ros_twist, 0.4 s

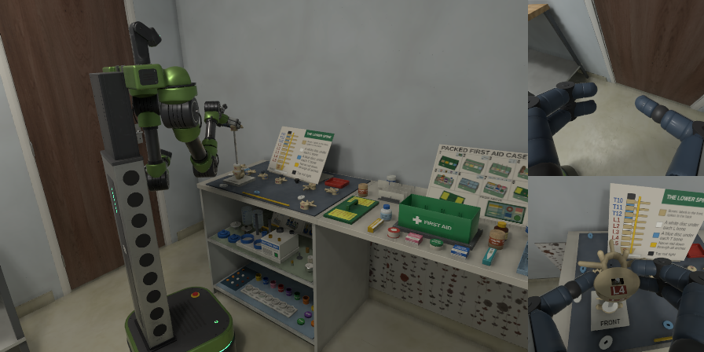R 562 250 1136, 83 8 -55, 20 -97 16, 40, tips 0 -30 130, 12 24 129, -12 30 131. L 112 673 862, -65 59 -48, 75 62 -24, 42, tips 0 30 129, 12 -29 131, -12 -29 130. Base. Camera -383 -1523 1507, 50 80 -32, 83 -55 -6

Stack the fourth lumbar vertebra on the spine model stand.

right_twist: {linear: {x: -0.001, y: 0.002, z: -0.170}, angular: {x: 0.00, y: 0.00, z: 0.00}}
right_gripper: {position: 0.024}
right_thumb: {thumb_x: 0.000, thumb_y: 0.000, thumb_z: 0.000}
right_index: {index_x: 0.000, index_y: 0.000, index_z: 0.000}
right_middle: {middle_x: 0.000, middle_y: 0.000, middle_z: 0.000}
left_twist: {linear: {x: 0.000, y: 0.000, z: 0.000}, angular: {x: 0.00, y: 0.00, z: 0.00}}
left_gripper: {position: 0.042}
left_thumb: {thumb_x: 0.000, thumb_y: 0.000, thumb_z: 0.000}
left_index: {index_x: 0.000, index_y: 0.000, index_z: 0.000}
left_middle: {middle_x: 0.000, middle_y: 0.000, middle_z: 0.000}
cmd_vel: {linear: {x: 0.000, y: 0.000}, angular: {z: 0.000}}
